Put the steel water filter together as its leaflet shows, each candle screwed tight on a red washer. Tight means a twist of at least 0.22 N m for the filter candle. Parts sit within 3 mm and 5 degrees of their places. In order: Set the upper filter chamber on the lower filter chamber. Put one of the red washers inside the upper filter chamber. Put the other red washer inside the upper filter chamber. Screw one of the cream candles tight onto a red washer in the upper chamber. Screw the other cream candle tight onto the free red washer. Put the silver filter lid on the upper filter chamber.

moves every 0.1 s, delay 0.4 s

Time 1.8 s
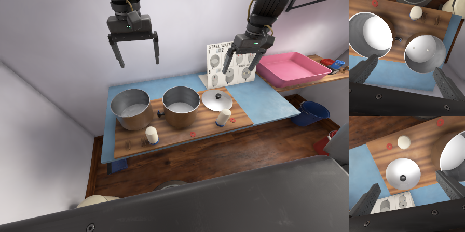C554 R570574360500600500402500481110e608495311 L474559348500600500402500481110e446478282

hold
B502500494
B507500480
R501500500 B514500461
L503501502 B519499446
R504502502 L504501503 B522499440
B521499442
B517499453
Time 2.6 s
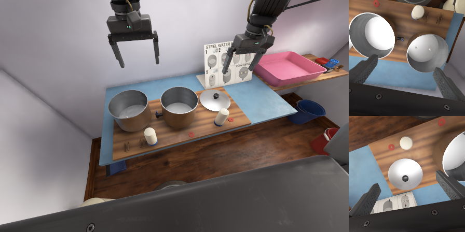C554 R570573360500600500402500481110e609495312 L474559348500600500402500481110e447478283

B511500469
R497498497
R496498498 L496499497
hold
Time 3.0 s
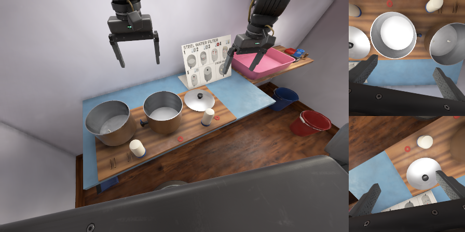C554 R571574360499600500402499481110e608495310 L474559348500600500402500482110e446478281

hold
R501501501
hold
hold
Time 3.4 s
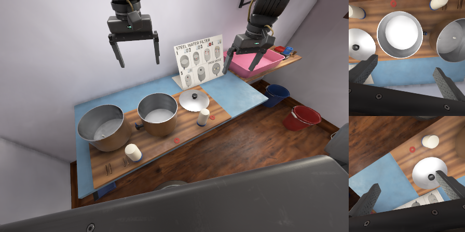C554 R570573360500600500402500481110e609495311 L474559348500600500402500481110e447478283

hold
L493504494500497500460
L488510488500491500460
L483514483500478500460
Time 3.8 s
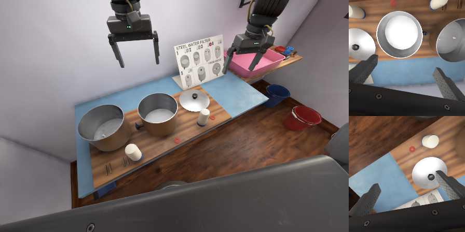C554 R570574360500600500402500481110e608495311 L474559348500600500402500482110e446478282

L480515481500465500460
L481515482500456500460
L483514484500453500460e465508507
L485513485500452500470e466510508
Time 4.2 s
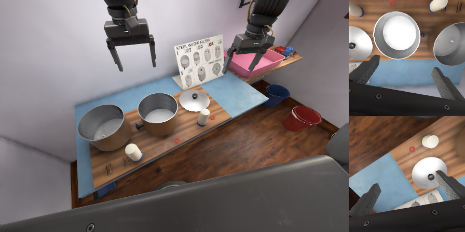C554 R570574360500600500402500481110e608495311 L470562344500600500405500468089e440477281

L485512486500452500500
L485512486500453500500
L485512485500452500500
L484513484500452500500
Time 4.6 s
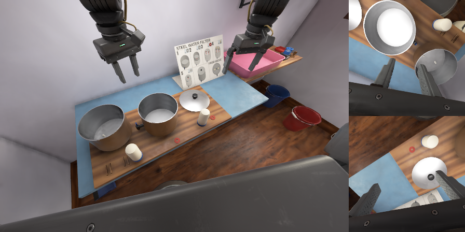C554 R570574360500600500402500481110e608495311 L463568337500600500443500418031e427480283

L484513485499452500500
L485513486499452500500
L486513486500452500500e480508499
L486513485500452500500
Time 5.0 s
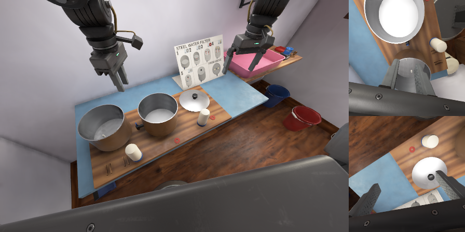C554 R570574360500600500402500481110e608495311 L457573331500600501506501400030e416483284

L485512485500452500500
L485513485500452500500
L485514486500452500500e481510498
L485513486500452500500e483508497
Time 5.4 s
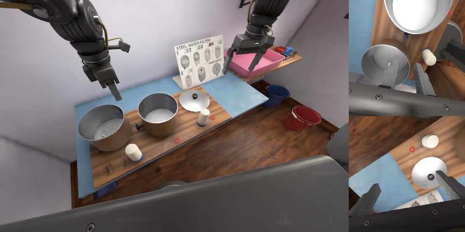C554 R570574360500600500402500481110e608495311 L451578325500600500567500425030e406487284

L485513486499452500500e483509497
L486513486500453500500e483510497
L486514486500452500500e483511497
L486513486500452500500e483510496
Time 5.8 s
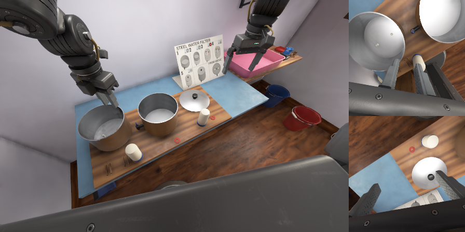C554 R570574360500600500402500481110e608495311 L445584320500600500599500484030e398491283

L485514486500452500500e484510496
L485514486500452500500e484510496
L486514486500452500500e485510496
L486514486500452500500e486509495
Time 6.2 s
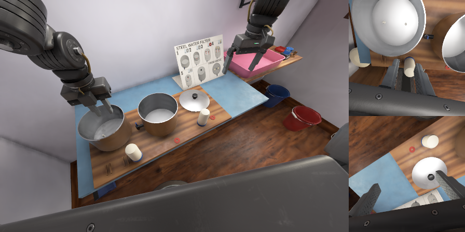C554 R570574360500600500402500481110e608495311 L439589314500600500587500549030e391495282

L486515486499453500500e486510495
L485518485499454500500e485512495
L484521485500459500500e485514496
L486521486500470500500
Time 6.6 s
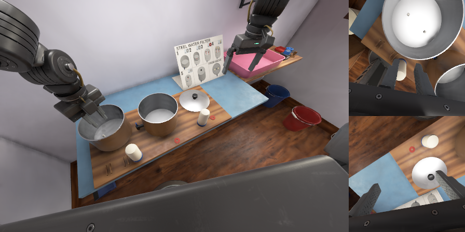C554 R570574360500600500402500481110e608495311 L433595309500600500538500592030e384499280

L490519490500483500500
L495512495
L498504498500498500500
hold
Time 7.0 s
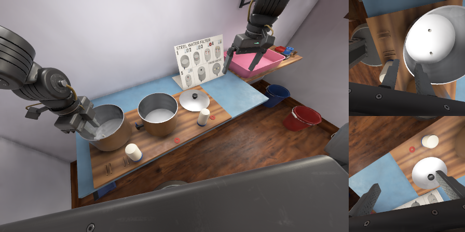C554 R570573360500600500402500481110e608495311 L427603303500600500483500599030e378505278

hold
hold
L500506500
L500513500500501500500
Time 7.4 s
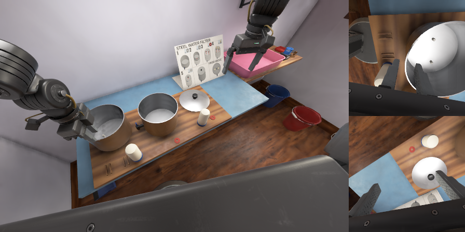C554 R570574360500600500402500481110e608495311 L426606301500600500477500597030e376507278

L499523499500502500500
L498530499500503501500
L498535499e497532518
L499534500e495535516
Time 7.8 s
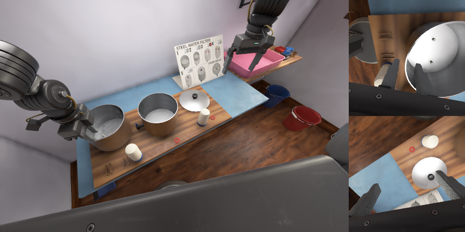C554 R570573360500600500402500481110e608495311 L426608301500600500478500597030e376509280

L499527500
L500518500
L500509499
hold
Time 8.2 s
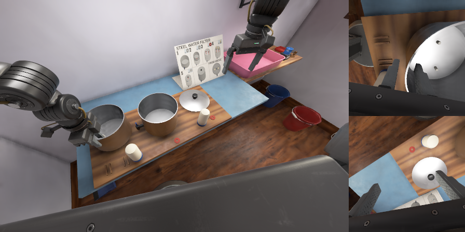C554 R570573360500600500402500481110e608495311 L425622301499600500480500598030e375521286

hold
L500499500500500500470
hold
hold
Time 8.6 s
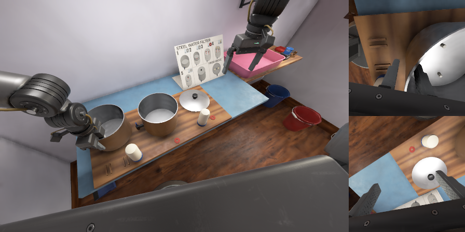C554 R570573360500600500402500481110e608495311 L425626301499600500480500598030e375525288

hold
hold
hold
hold
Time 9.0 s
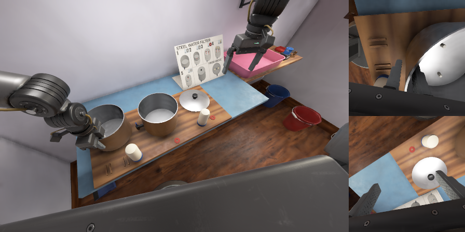C554 R570573360500600500402500481110e608495311 L425626301499600500480500598007e375525288

hold
L500491500500501500500
L499480499500503500500
L494464500501508500500
L488450499503515500500
L483443500503521500500e487465460
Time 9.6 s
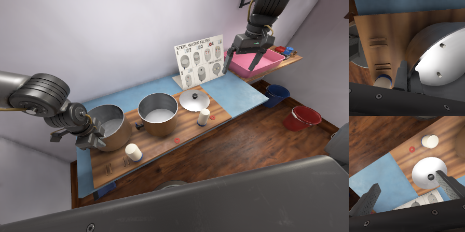C554 R570573360500600500402500481110e608495311 L425625300500600499480501598003e375524288

L482443502503526500500e490467460
L488447508503528500500e498470469
L498449515503529500500e506472481
L510456523503530501500e517474497
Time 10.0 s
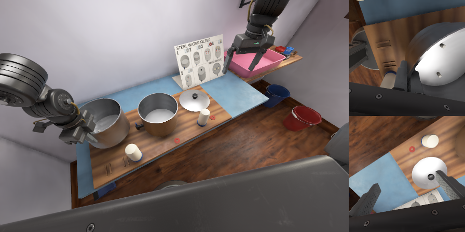C554 R570573360500600500402500481110e608495311 L421608300500600498499502600003e371513276

L521462529503531500500e525476508
L530472534502532500500e532480519
L536478538502533499500e537484526
L539488540502533499500e540489530
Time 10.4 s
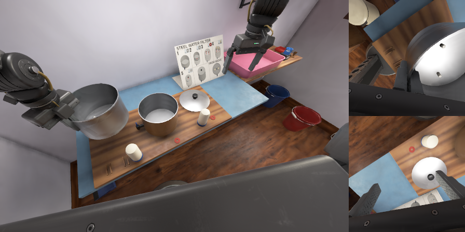C554 R570573360500600500402500481110e609495311 L420589305500600498540502592003e373502269

L540494541503531499500e541494530
L541499541503529499500e543498530
L541503540502528498500e543502529
L542508536501524498500e542506528
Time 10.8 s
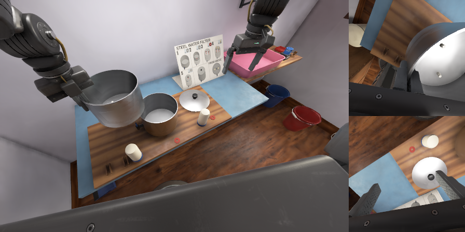C554 R570574360500600500402500481110e608495311 L433580320499600497577502564003e389495280

L540512531502519498500e539509526
L532514522502511498500e527510519
L520513512501505498500e514510513
L508508503e503507506
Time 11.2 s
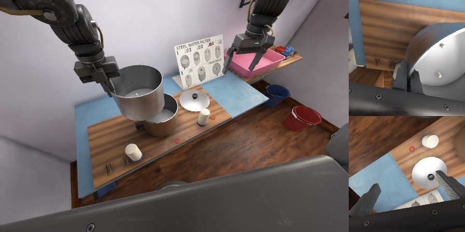C554 R570573360500600500402500481110e608495311 L449582335498600498596502529003e408495293

L502502500e497503501
Le494501498
L500497499501500497500
hold
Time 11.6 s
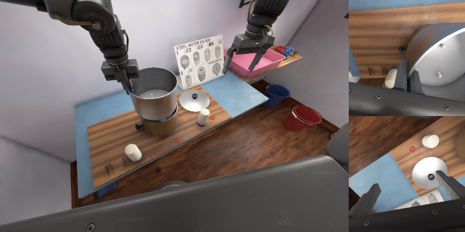C554 R570574360500600500402500481110e608495311 L458588342498600499598502519003e417499299

L501498499501500497500
hold
hold
L501502500501500497500
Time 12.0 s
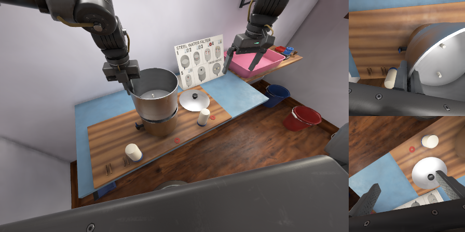C554 R570573360500600500402500481110e608495311 L458588342499600500598501519003e417499299

L502507500
L502510500
L501508500
L501507500
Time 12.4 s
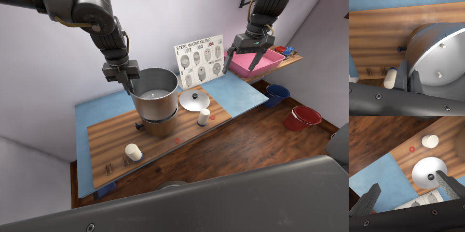C554 R570573360500600500402500481110e608495311 L459588342500600500598500519003e416500299

L501506499
L501503499500501497500
hold
hold
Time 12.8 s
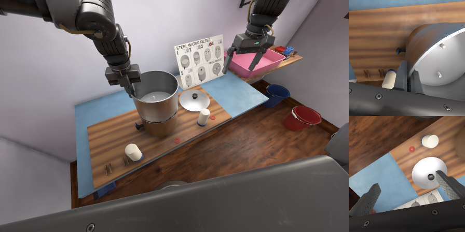C554 R570573360500600500402500481110e608495311 L459593342500600501598500519003e415502300

L500500500500500500527
hold
hold
hold
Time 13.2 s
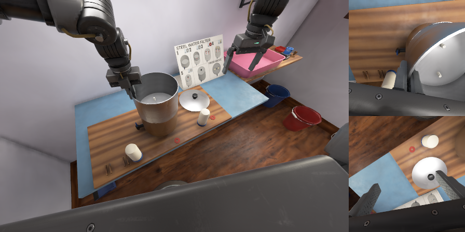C554 R570573360500600500402500481110e608495311 L459594342501600500598499518003e415503301

L500500499
hold
hold
hold
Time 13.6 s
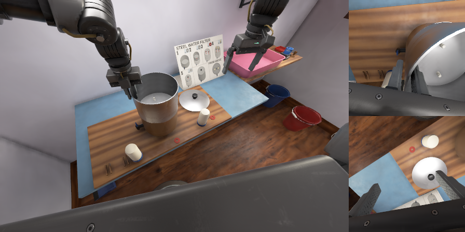C554 R570573360500600500402500481110e608495311 L459594342501600500598499518030e415503301

L500490500
L500477500
L501461499501503500500
L504450497501508501500e512468480
L512446493500522502500e522463477
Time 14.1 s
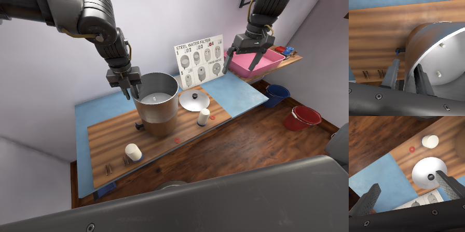C554 R570573360500600500402500481110e608495311 L459594342501600500598499518030e415503301

L519451489500532502500
L517470491500526502500e516485490
L508488496e502504504
Le493516513
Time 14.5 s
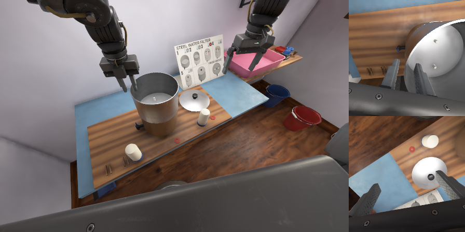C554 R570573360500600500402500481110e609495311 L460578341500600501599500511030e419491293

L499501501499502500517e493515512
L515493492499517501500e512494497
L535484480500535502500e532474481
L548485472500546504500e540472478
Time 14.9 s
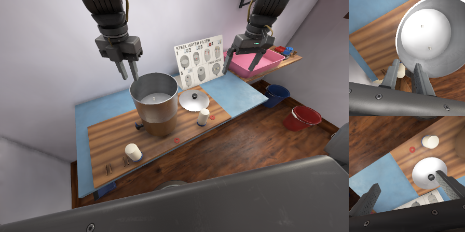C554 R570574360499600500402499481110e608495311 L465567339498600502598502482030e421490293

L552494470499549504500e540482486
L550507472498549503500e537493495
L547516475497549503500e536500499
L545523476497549503500
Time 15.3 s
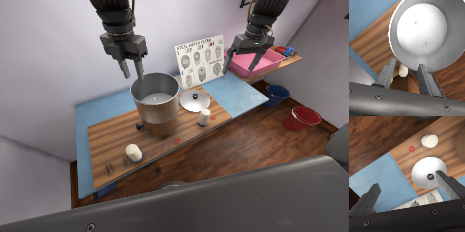C554 R570574360500600500402500481110e609495311 L474563334497600502588503452047e432484288

L543528476497548503500
L539536477497545503500
L532544481497540503500e533520513
L519551489497527502500e522530523
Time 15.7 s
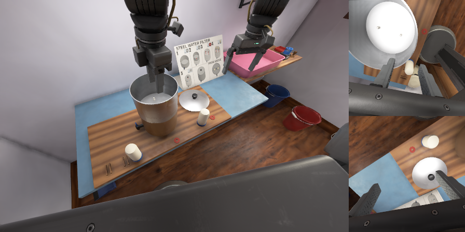C554 R570574360500600500402500481110e609495311 L494567323493600502536505407047e447482287

L509557496498513500500e514536528
L502559500e508542531
L500560500e505546531
L500559499501500500500e507546527
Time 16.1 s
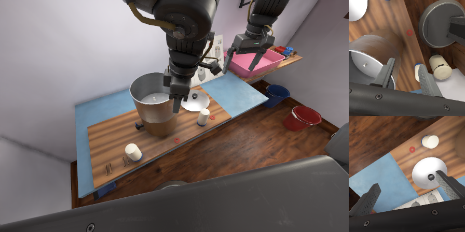C554 R570573360500600500402500481110e608495311 L508582315490599503477501403047e460490292

L499559499e510543521
L500559499e509546519
L500556500e503555521
L500545500e498551518
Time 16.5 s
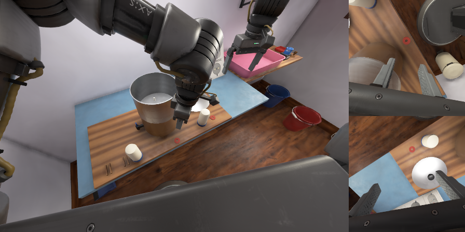C554 R570573360500600500402500481110e608495311 L510606314490599503471500404047e464508304

L499532500e499537511
L499518500
hold
hold
